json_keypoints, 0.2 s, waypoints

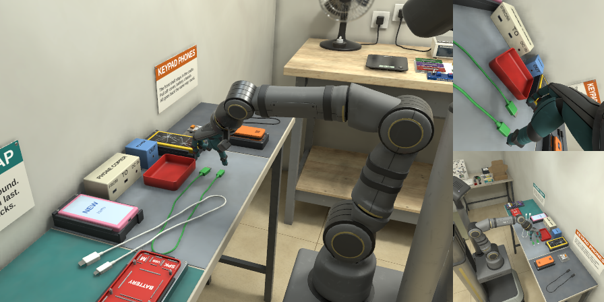R 409 -69 900, -4 -29 -96, 98 -18 1, 46, tips 13 -1 105, 13 78 105, 5 36 63. Base. Camera 68 742 1377, 31 -83 -46, -94 -35 0
{"arm": {"points": [414.2, -34.2, 1014.6, 376.6, -62.8, 899.5, 441.1, -74.5, 900.1], "thumb": [12.9, -0.8, 104.5], "index": [12.5, 78.4, 105.2], "middle": [4.7, 36.3, 62.7]}, "base": [0.0, 0.0, 0.000]}

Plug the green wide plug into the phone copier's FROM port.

{"arm": {"points": [413.6, -35.5, 1013.5, 380.9, -65.4, 898.5, 436.1, -74.8, 898.9], "thumb": [12.9, 5.2, 105.5], "index": [12.5, 72.4, 106.2], "middle": [4.7, 36.2, 63.0]}, "base": [0.0, -0.1, 0.000]}
